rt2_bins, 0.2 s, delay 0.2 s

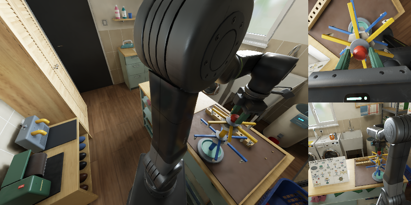R 262 -307 347, 0 -2 -100, -100 4 0, 44. Base. Camera -87 10 712, 73 10 -68, 13 -99 0

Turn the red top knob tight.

0 128 128 127 130 129 219 152 128 128 128
